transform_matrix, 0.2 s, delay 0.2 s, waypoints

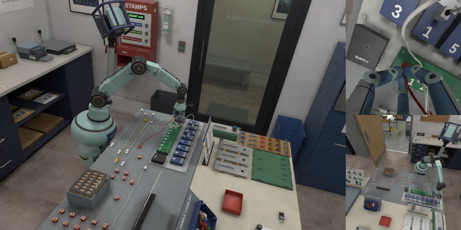R 515 205 954, 2 -1 -100, 0 -100 1, 3, tips 0 -10 147, 8 4 146, -9 4 146. Base. Camera 885 -1425 2023, -21 82 -53, 95 30 8
matrix: 1.000 -0.004 0.016 0.515 -0.003 -1.000 -0.007 0.205 0.016 0.007 -1.000 0.954; gripper: 0.003; thumb: 0.000 -0.010 0.147; index: 0.008 0.004 0.146; middle: -0.009 0.004 0.146
base: 0.000 0.000 0.000

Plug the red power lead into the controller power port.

matrix: 1.000 -0.009 0.015 0.513 -0.008 -1.000 -0.013 0.204 0.015 0.013 -1.000 0.955; gripper: 0.032; thumb: 0.000 -0.021 0.147; index: 0.021 0.016 0.149; middle: -0.022 0.015 0.149
base: 0.000 0.000 0.001
